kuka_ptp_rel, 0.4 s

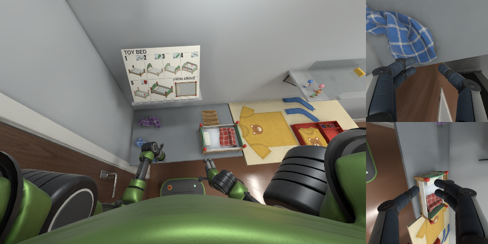R joints -44 -52 133 0 -74 39, 231 -153 260, 70 12 -70, 71 0 71, 30, tips 0 -24 146, 12 23 146, -12 23 147. L joints -9 -14 87 23 -79 71, 333 176 72, 11 27 -96, -37 -88 -29, 44, tips 0 31 145, 12 -30 146, -12 -30 146. Torso joints 837. Base. Camera 95 -5 1064, 47 -3 -88, -6 -100 0

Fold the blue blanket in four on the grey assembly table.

R: GRIP(29.9)
L: PTP_REL {A1 7.39, A2 3.14, A3 -4.38, A4 8.53, A5 0.73, A6 1.77}
L: GRIP(43.8)
